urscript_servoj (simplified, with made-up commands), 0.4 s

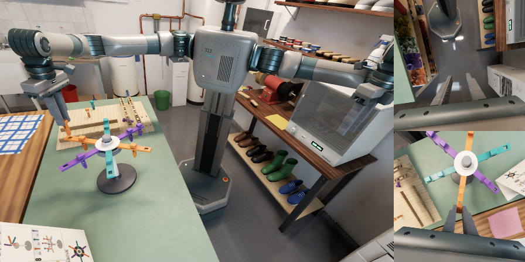R joints 86 47 -72 76 83 -104 103, 696 -401 1184, 0 0 -100, 96 27 0, 17. L joints 109 93 -81 119 -77 115 -106, 362 553 1273, -1 0 -100, -70 71 1, 44. Torso joints 863. Base. Camera 1033 218 1595, -76 -24 -60, -37 92 10
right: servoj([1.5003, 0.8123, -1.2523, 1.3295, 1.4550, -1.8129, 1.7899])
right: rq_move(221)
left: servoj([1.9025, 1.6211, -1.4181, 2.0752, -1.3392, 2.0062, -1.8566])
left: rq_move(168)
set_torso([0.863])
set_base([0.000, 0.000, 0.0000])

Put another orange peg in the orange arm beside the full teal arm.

right: servoj([1.4741, 0.8117, -1.2545, 1.3256, 1.4419, -1.7871, 1.7839])
right: rq_move(237)
